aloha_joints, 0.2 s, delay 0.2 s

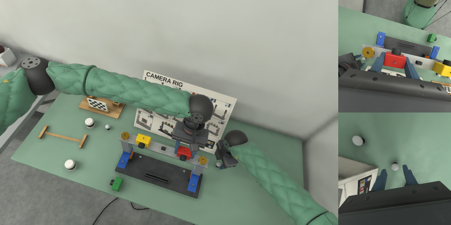R joints 93 68 -118 103 -96 66 -82, 697 -504 53, 0 0 -100, -88 -48 0, 44. L joints 86 -3 -88 87 101 -91 -90, 599 -333 251, -26 0 -96, 0 100 0, 49. Torso joints 732. Base. Camera 269 -314 978, 55 9 -83, 28 -96 8
[1.505, -0.051, -1.544, 1.513, 1.765, -1.593, -1.577, 0.45, 1.628, 1.185, -2.056, 1.806, -1.669, 1.146, -1.434, 0.40, 0.732, 0.000, 0.000, 0.000]

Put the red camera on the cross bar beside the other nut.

[1.497, -0.051, -1.549, 1.512, 1.758, -1.588, -1.579, 0.35, 1.628, 1.185, -2.056, 1.806, -1.669, 1.146, -1.434, 0.40, 0.732, 0.000, 0.000, 0.000]
